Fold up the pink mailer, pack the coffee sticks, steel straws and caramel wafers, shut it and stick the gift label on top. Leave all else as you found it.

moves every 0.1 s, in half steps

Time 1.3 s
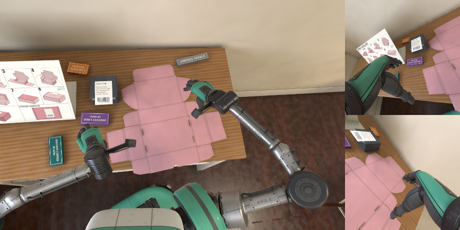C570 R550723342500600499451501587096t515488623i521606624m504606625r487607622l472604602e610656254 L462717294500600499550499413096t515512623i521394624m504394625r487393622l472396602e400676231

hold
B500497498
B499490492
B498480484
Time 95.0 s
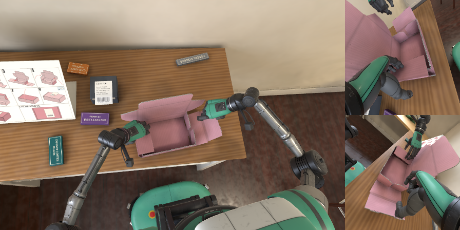C570 R570739327500600500401500487036t515512611i515583613m506544577r490540567l478539560e651706276 L493756308494600504417498444077t515497624i521409626m504402626r488408622l472407608e443707218

Rt500484514i503519514m498528544r498512541l501501526 Li500501500m500501501
Rt500479510i504517509m498551544r497539553l497524546 Lm500503501
Rt500483504i505513502m499552528r496564541l492559540 Lm500504500
Rt500490499m500532509r499549517l492562517 Lm500505500
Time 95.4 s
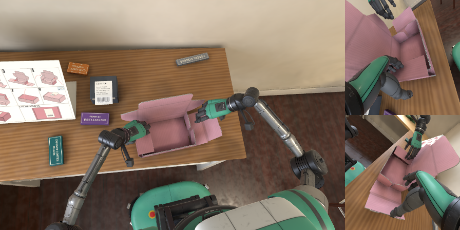C570 R570739327500600499401500487095t516489624i520605624m504594626r487586624l474577611e651706276 L493756308494600504417498445076t515497624i521409626m504403625r488408622l472407608e444707218

Rt499497499m500518500r501525502l497539498 Lm501506500
Rr501513498l500515493 Lm501507501
Rt499500500 Lm501508501
Rl499505497 L497514497i500500499
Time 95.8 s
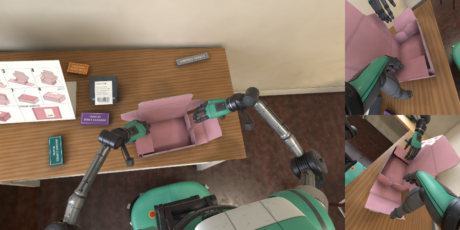C570 R570739327500600499401500487096t515488623i521605624m504606625r488606622l473600604e651706276 L493756309494600504417498445075t515497624i521410626m504404625r488408622l472407608e444707218

L497516497m500509501
R504502499499500502500t500502501i500499501m500498501r500498500l499502499 L495518495m500510501
R518506497499498504500m500498501 Li500499500m500510501
R528508495498496508500t500504501i500496501m500496500r500496500l500501500 L493518494m501511501
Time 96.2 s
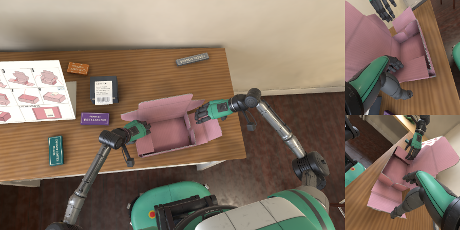C570 R572740326498600499401498486096t515489624i521603625m504604626r488605622l472601604e652705275 L494756309495600505417498445075t515497624i521409625m503405625r488408622l472407608e444707218

R533508495497496510500t500509502i500498501m500499500r500497500 L493520496i500500501
R533508493497496510500t500503500r500500499l500499501 Lm501512501
R533508493498496508500t500502500i500497500m500496500r500496500l500498501 Lm501512501
R533510493498496508500t500507501i500495501m500497500r500494500l500496502 L493520494m501513501
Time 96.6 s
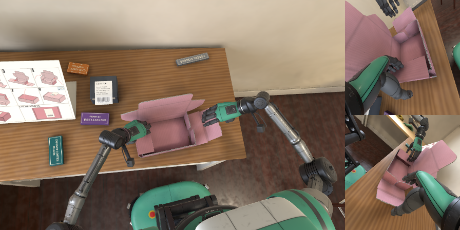C570 R580741325491600497402491483091t515495624i521599626m504601626r488601622l472599605e658704270 L494756309495600505417499445074t515497624i521409626m504406625r488408622l472407608e444707218

R533510495498496508500t500501500i501500500m500500499r500498500l500499501
R533508495498496508500t500504500i500497500m500497500r500496500l500497501 Lm501513501
R531508494497496510500i500497499m500495500r500496500 Lm501514501
R533508495497496510500t500503499i500493499r500495500l500499501 L491522493
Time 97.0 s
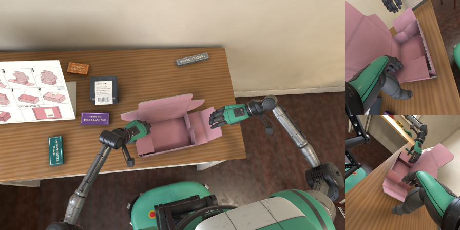C570 R587743323484599496403483481082t515499625i521595626m504597625r488595622l473595607e662703265 L494756309495600505417499445074t515497624i521410626m504407625r488408622l472407608e444707218

R531508492498496508500t500504500i500497500m500495500r500495500l500498501 Lm501514501
R531510492498496508500t500504500i500495500m500495500r500495500l500496502 Lm501514501
R529512494497496510500t500504500i500495500m500495500r500495500 L490522491
R526514497497498510500t500505500i500496500m500495500r500495500l500495502 Lm501514501
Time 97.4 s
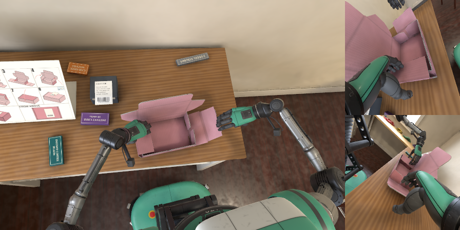C570 R593745321477597494405476478071t515504624i521589625m504591625r488589622l472592608e666702261 L494756309495600506417499445074t515497624i521409626m504408625r488408622l472407608e444707218

R522518496497498510500t500504500i500496500m500495500r500496500l500496501
R518524497497498510500t500505500i500495500m500495500r500495500l500495501 Lm501515501
R509530498497498510500t500504500m500495500
R504534501497500512500t500504500i500495500m500495500r500495500l500496500
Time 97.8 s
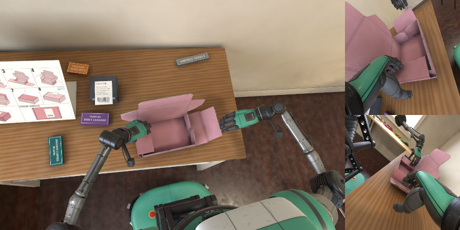C570 R597751320469595492408468478060t515509624i521584625m504585625r488584622l472586610e666704258 L494756309495600506417499445073t515497624i521409626m504408626r488408622l472407608e444707218

R501538502497500512500t500504500i500496500m500495500 Lm501515500
R499540502497500512500t500508500i500496500m500498500r500495500l500495499
R498540501497500512500t501521497i500490499m500495499 Lm501516500
R488532499497500510500t502534492i500482497m500491498l500498500 Lm501505501
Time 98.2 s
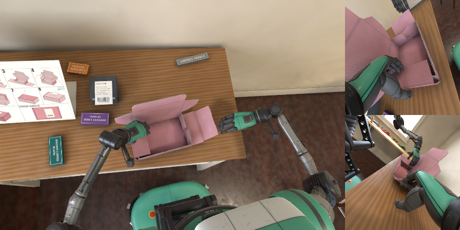C570 R596759320460591490411459479039t516524623i521576625m504580625r488579622l473580609e662709258 L494757308494600505417498445068t515497624i521409626m505419625r488408622l472407608e444707218

R463516492t500497500i500499500m500499500 L495516496m500501501
R442504486t499487502i500504501m500499501r500498500l500499500 L495518496m500499502
R440510485t499480504i500509502m500502501r500499500l500499500e489510503 Lm500497502
R443508488l500501500 L493520496m500494502
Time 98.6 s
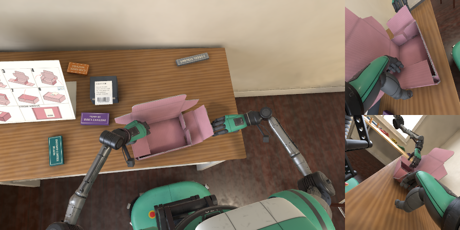C570 R585761318460591490412458479044t515518624i521577626m504577625r488578622l472580609e659712258 L494757308494600504417498445068t515497624i521409626m504419624r488408622l472407608e444708218

R445486489i500502500r500501500l500501500 Lm500492502
R441466488t500499500m500501500 Lm500491503
R437464486 L495518496m500489503
R433472485 Lm500487503
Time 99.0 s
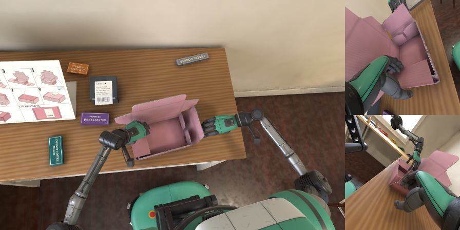C570 R573755315460591490411459479047t515516624i521578625m504577625r488578622l472580609e657714259 L494757308494600504417498444069t515497624i521409626m504416624r488408622l472407608e444707218

R432482485501500498500 Lm500486503
R432494485501500496500i500499500r500499500 Lm500489502
R432504485 L497516497
R440512485501500496500t500502500m500499500l500499500 L497516497m499497501
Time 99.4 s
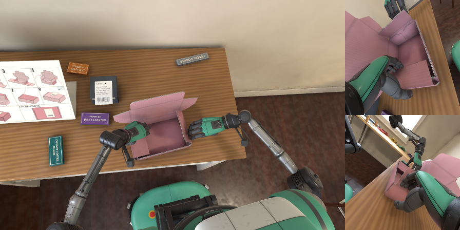C570 R558755311462592490411461479046t515516624i521576625m504578625r488578622l472580609e652717262 L493759308494600503417496445076t515497624i521409626m504403627r487408622l472407608e444708218

R449516488503500490500t500501500 L498512499m499501500
R461516491505500481500i500499500m500501500r500498500l500498500 Lt500492500i500502500m500497499r500501500
R477522493508500471500t500506499i500496500m500499500 Lt501480500i500508500m500501499
R489530495508500465500t500507499i500496500r500494500l500494500 Lt502469498i500514500m501505500
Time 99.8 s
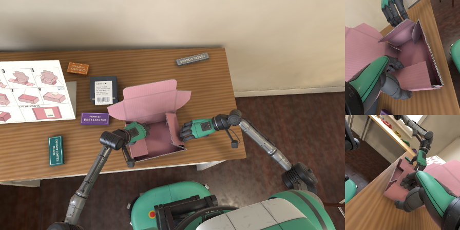C570 R552754310474596494406474477042t515520624i521577625m504577625r488576622l472578609e647717266 L493760308493600503417496444074t514496624i521412626m504402626r487406621l472407608e444708218

R496538499507500460500 Lm500506500
R502550501501500459500 Lt502476498i499511500r501505501l500502501
R507562504490500462500 Lt502481499i499508500m500504500
R512570508481498465500 Lt503484499i499507500m500504500
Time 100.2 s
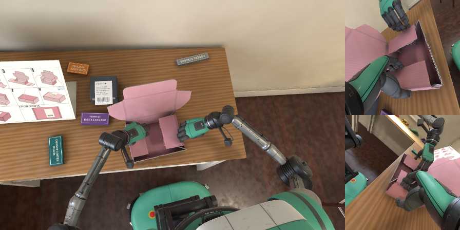C570 R550755310493599490403490477037t515524623i521578624m504573623r488571622l472574609e642716273 L493759307494600504417497445073t513495625i521411626m504402626r487405621l472409609e444708218

R518568509475498472500t500501500 Lt503486500i499506500m500503500
R500504506503500503500 L500504506498500499500
Rt500498500i500494501r500503501l500502500 Li499507500
R497506503507500498500t500495501i500498501r500505500l500504500
